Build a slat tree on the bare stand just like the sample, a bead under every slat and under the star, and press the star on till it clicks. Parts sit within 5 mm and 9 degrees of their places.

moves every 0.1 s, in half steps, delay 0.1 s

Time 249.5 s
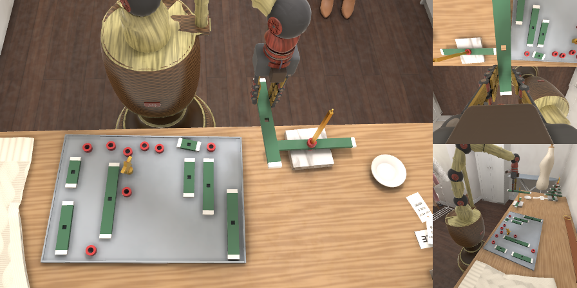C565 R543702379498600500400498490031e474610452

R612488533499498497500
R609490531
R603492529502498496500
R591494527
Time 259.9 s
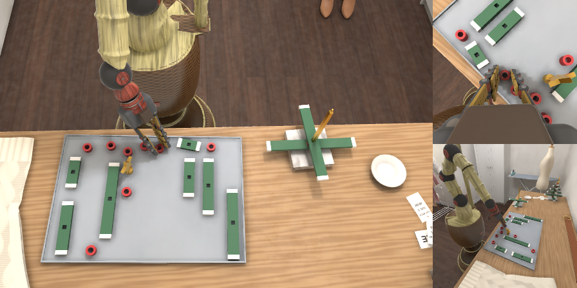C565 R465763371531590470432500427028e447620459

hold
hold
hold
hold
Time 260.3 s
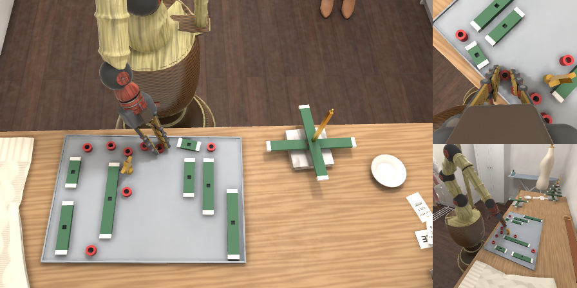C565 R465763371531590470432500427027e447620459

hold
hold
R499498502
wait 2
R501476503
R508452501
R530432502e508482545
R555430505
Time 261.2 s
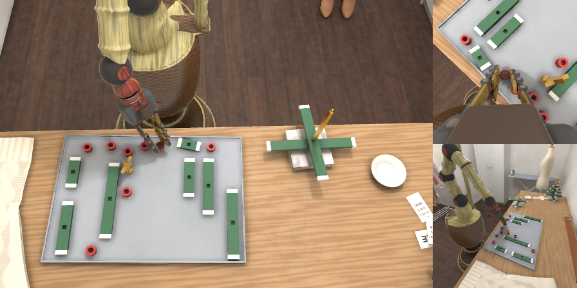C565 R468755371531590470431499427027e448617465

R577430504501504498500
R592434504501508498500
R600440503501510498500
R600442503501512498500
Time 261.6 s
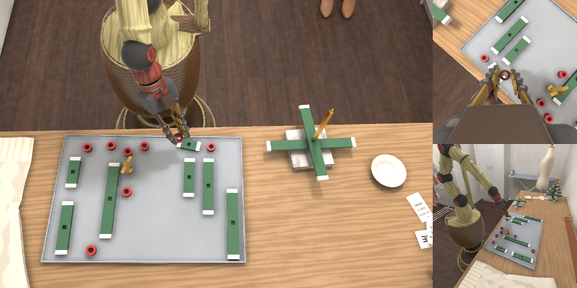C565 R486742371529590468428499431027e450612472

R599442505500512496500
R601442505500514496500
R601442505501514498500
R601442504501514498500
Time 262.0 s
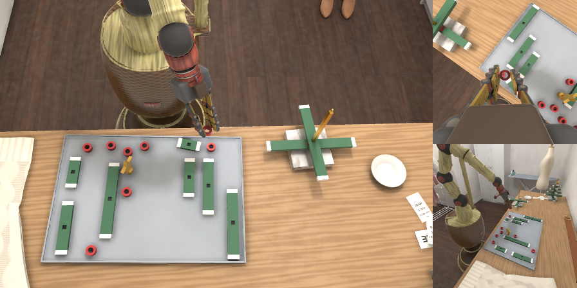C565 R507730372526590465421499439027e451609474

R600444503501512498500
R599444505499512497500
R599442505499514497500
R601442505500514496500
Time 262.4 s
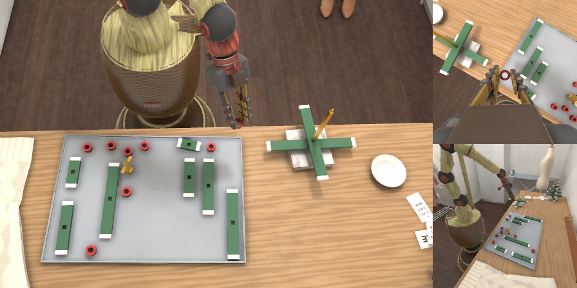C565 R528719372522590463415499447027e454608471

R601444504502514496500
R601446504501512498500
R601448504501512498500
R601450505499514497500
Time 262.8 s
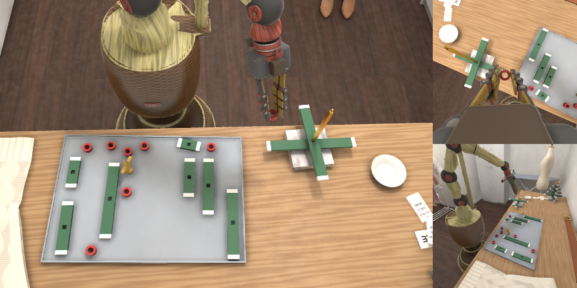C565 R550708373519590461411499455027e463608465

R602452506499512497500
R603454504499510497500
R597462504
R588470504499504497500
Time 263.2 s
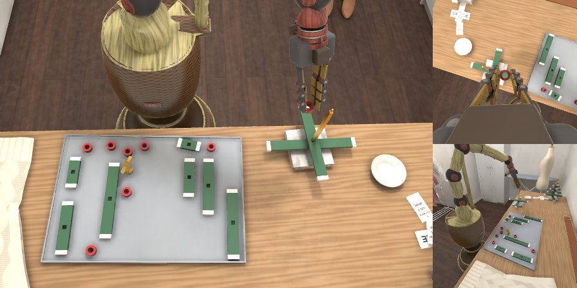C565 R571700373516590460407500462027e476611459

R568480504
R547488503
R523492503
R505494502
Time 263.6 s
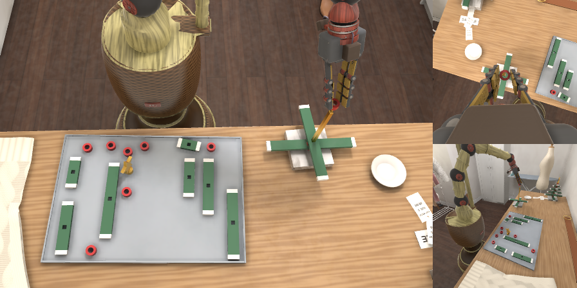C565 R583698373516590459407500463027e483613456

hold
hold
R497506501
R497516501502500501500
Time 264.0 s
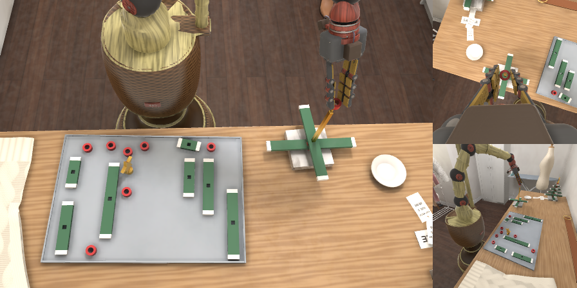C565 R583698373517590459407500463027e483613456

R497520501
R497518501
R497516503
R497516503
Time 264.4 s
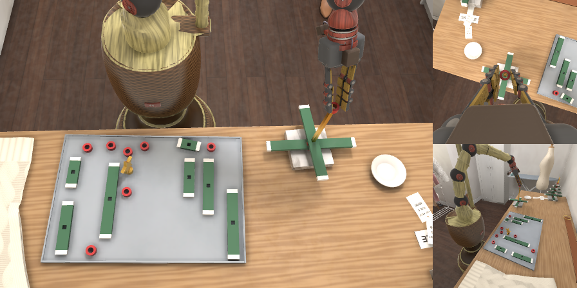C565 R583703373516590460407500463027e484614455

R497516503
R497516503
R497510501
hold
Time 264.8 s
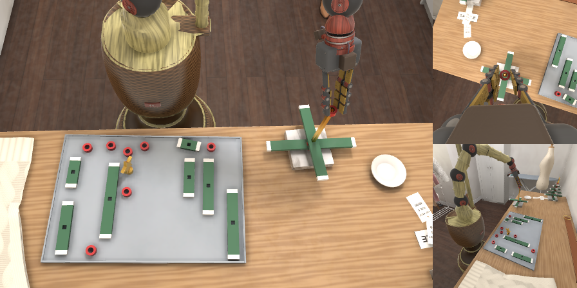C565 R582706373516590460407500463027e485614455

R498496504
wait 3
R497494503
hold
R496494505
hold
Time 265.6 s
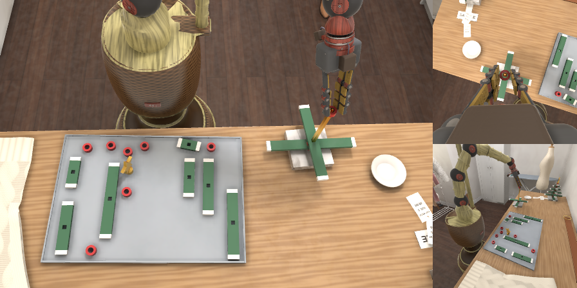C565 R583706373516590460407500463027e485614455

hold
R497508503
R497524503
R497542503499500502500
R496554505
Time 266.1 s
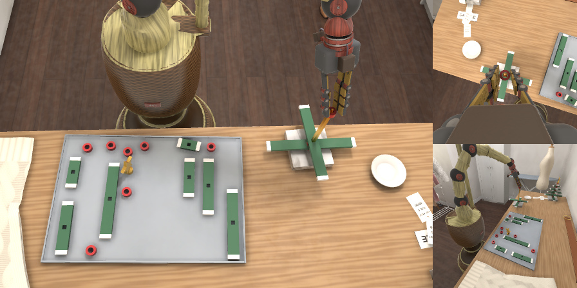C565 R583709373517590460407501463027e486615454

R496568505
R497578503
R499584502
R499584502
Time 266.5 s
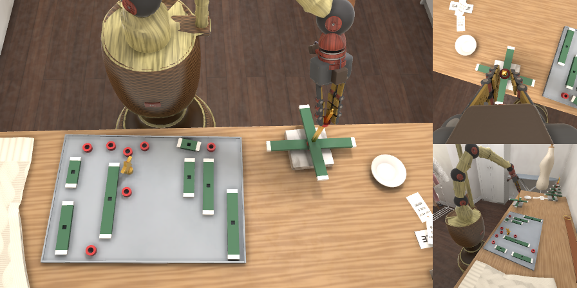C565 R582724374515590460407499463025e491619452

R499580502
R497576501
R497558501
R499544502
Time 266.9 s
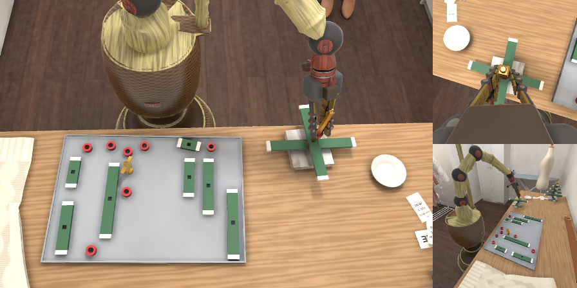C565 R582742373516590460407500463025e496624448

R498530504
R498520504
R497508501
R497500501
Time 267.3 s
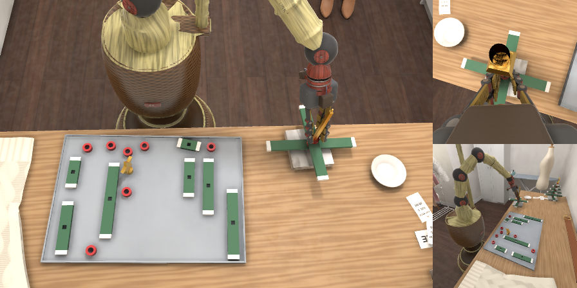C565 R582748374516590460407500463025e497625447

hold
hold
R497498501500500500521
hold
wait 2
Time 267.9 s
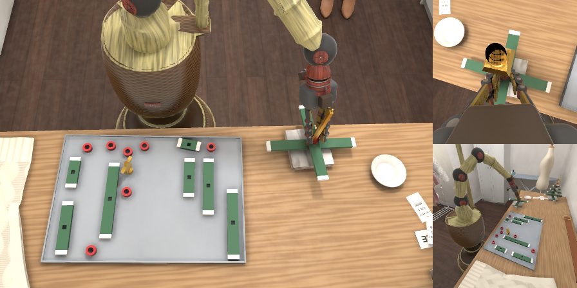C565 R582748374516590460407500463027e497626447

hold
hold
hold
hold
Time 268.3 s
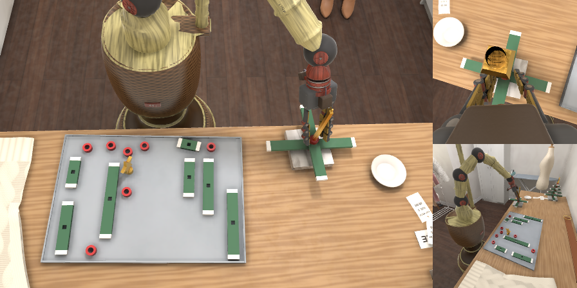C565 R582748373516590460407500463046e497626447

hold
hold
hold
R496482509
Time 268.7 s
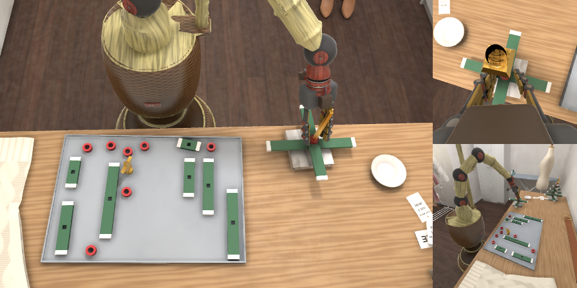C565 R582748374516590460407500463046e497626447

R492468518
R482458540
R471460559
R463460563
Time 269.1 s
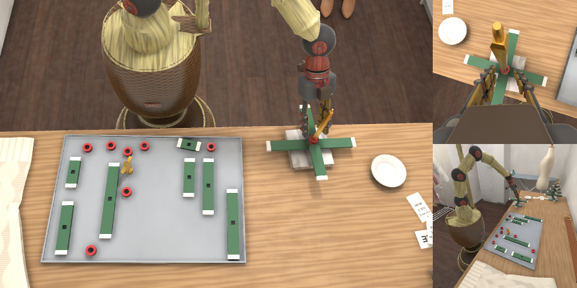C565 R579742381516590459407500463046e491621453

R453468551
R437478524502502501500
R420488497504508502500
R409498473504516502500
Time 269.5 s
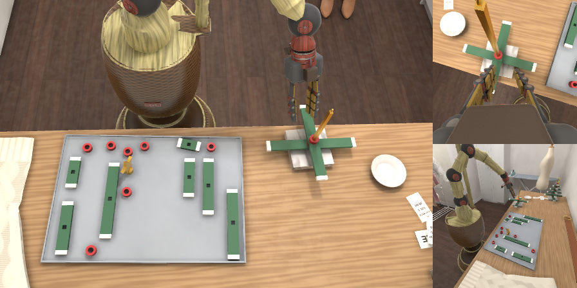C565 R567737386515590460406500465046e481616459

R407504459505526502500
R407508452507534503500
R408508450507538503500
R404508451507540503500
